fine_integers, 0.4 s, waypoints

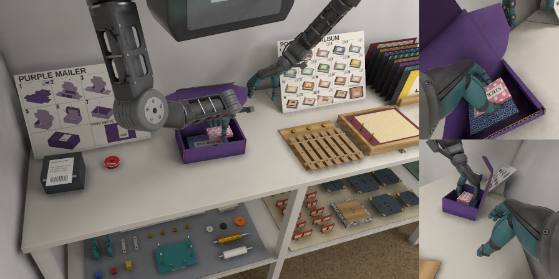R 172 -317 119, -16 25 -95, 38 91 18, 83, tips 15 -2 125, 21 95 126, 4 96 126, -12 97 122. L 112 -96 73, 1 0 -100, -97 23 -2, 49, tips 15 -7 124, 21 -71 126, 4 -71 126, -13 -72 121. Base. Camera -752 426 908, 66 -36 -66, -46 -89 3
17199,-31658,11946,-5416,-28667,-3296,8291,1466,-214,12464,2120,9526,12579,390,9628,12588,-1235,9660,12183,11160,-9560,7263,-19409,24594,-199,4928,1545,-684,12443,2119,-7085,12592,386,-7139,12555,-1294,-7217,12145,0,0,0

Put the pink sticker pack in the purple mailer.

17218,-31669,11954,-5415,-28667,-3300,8348,1469,-204,12467,2117,9542,12576,386,9648,12588,-1239,9678,12180,11264,-9520,2968,-19410,24600,-220,3437,1612,-2771,12243,2079,-5884,12332,404,-6560,12397,-1289,-7081,12120,2,-1,2
